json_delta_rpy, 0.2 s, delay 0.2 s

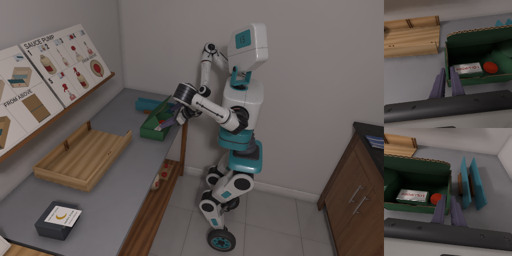R 470 -105 120, 77 -1 -64, -3 -100 -2, 14. L 469 107 118, 77 0 -64, 3 -100 3, 14. Base. Camera 86 1314 972, 14 -82 -56, -97 -22 8

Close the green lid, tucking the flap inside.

{"right": {"position": {"x": -17.3, "y": 10.5, "z": 28.9}, "rotation": {"roll": -4.4, "pitch": 4.7, "yaw": 7.0}}, "left": {"position": {"x": 4.7, "y": 37.4, "z": 8.3}, "rotation": {"roll": -3.4, "pitch": 7.1, "yaw": -1.8}}}
